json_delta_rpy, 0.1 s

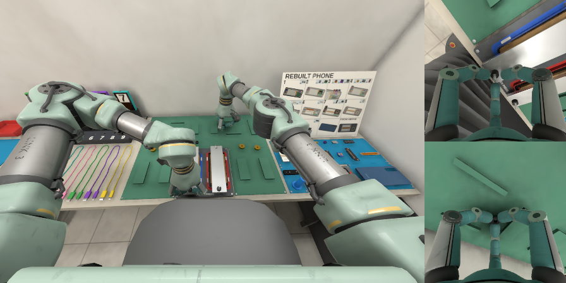R 666 -61 10, 0 0 -100, -8 100 0, 11, tips 0 -14 132, 12 7 132, -11 6 132. L 312 78 41, 0 0 -100, 100 3 0, 22, tips 0 19 132, 16 -9 132, -16 -9 132. Base. Head 0 48. Camera 106 1 521, 67 0 -75, 0 -100 0

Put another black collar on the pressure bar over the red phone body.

{"right": {"position": {"x": -3.9, "y": 0.3, "z": 17.9}, "grip": 0.00}, "left": {"position": {"x": 11.4, "y": 0.9, "z": 7.5}, "rotation": {"roll": 0.0, "pitch": 0.0, "yaw": 0.5}}}
